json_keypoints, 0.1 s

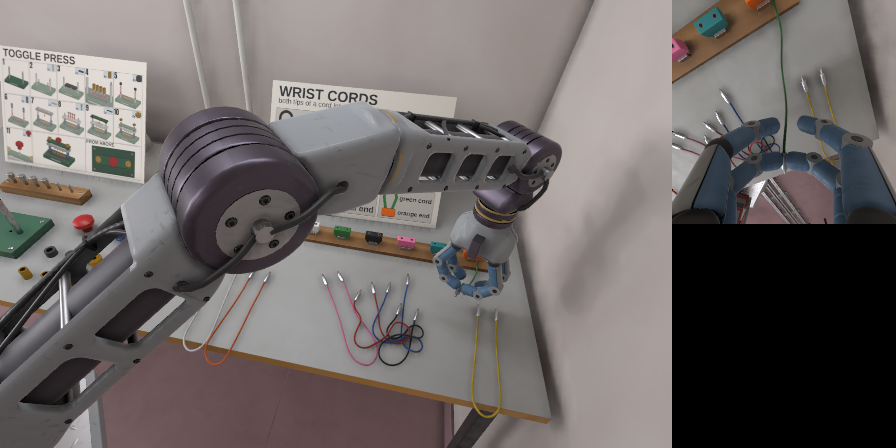R 1017 -7 104, -6 -2 -100, 40 -91 0, 18, tips 18 -11 141, 18 22 145, -18 9 131, -18 -9 131. Camera 601 -259 622, 38 63 -67, 87 -49 3
{"arm": {"points": [1024.2, -4.9, 223.3, 1009.8, 9.8, 103.6, 1025.0, -24.5, 103.4], "thumb": [18.5, -11.2, 141.0], "index": [18.4, 22.4, 144.9], "middle": [-18.4, 8.9, 130.7], "ring": [-18.4, -9.0, 131.2]}}

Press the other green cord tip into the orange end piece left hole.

{"arm": {"points": [1011.9, -1.8, 249.3, 1013.1, 11.3, 128.6, 1027.5, -23.3, 130.8], "thumb": [18.5, -10.5, 140.9], "index": [18.4, 22.7, 145.0], "middle": [-18.4, -19.1, 107.6], "ring": [-18.4, 19.0, 108.0]}}
